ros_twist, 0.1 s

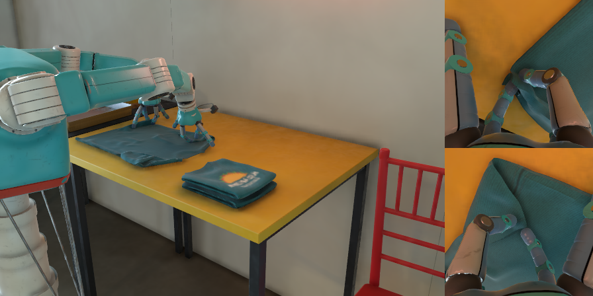R 613 37 23, 26 17 -95, -95 -14 -28, 13, tips 0 -13 123, 96 0 109, 0 13 123, -96 0 108. L 597 321 13, 0 0 -100, 18 -98 0, 3, tips 0 9 122, 83 0 119, 0 -7 120, -83 0 118. Base. Camera -159 -1191 534, 55 75 -36, 81 -59 -1

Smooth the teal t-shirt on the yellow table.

right_twist: {linear: {x: 0.000, y: 0.000, z: 0.000}, angular: {x: 0.00, y: 0.00, z: 0.00}}
right_gripper: {position: 0.013}
right_thumb: {thumb_x: 0.000, thumb_y: 0.000, thumb_z: 0.000}
right_index: {index_x: 0.000, index_y: 0.000, index_z: 0.000}
right_middle: {middle_x: 0.000, middle_y: 0.000, middle_z: 0.000}
right_ring: {ring_x: 0.000, ring_y: 0.000, ring_z: 0.000}
left_twist: {linear: {x: 0.000, y: 0.000, z: 0.000}, angular: {x: 0.00, y: 0.00, z: 0.00}}
left_gripper: {position: 0.005}
left_thumb: {thumb_x: 0.000, thumb_y: 0.000, thumb_z: 0.000}
left_index: {index_x: 0.009, index_y: 0.000, index_z: -0.012}
left_middle: {middle_x: 0.000, middle_y: 0.000, middle_z: 0.000}
left_ring: {ring_x: -0.020, ring_y: 0.000, ring_z: -0.012}
cmd_vel: {linear: {x: 0.000, y: 0.000}, angular: {z: 0.00}}
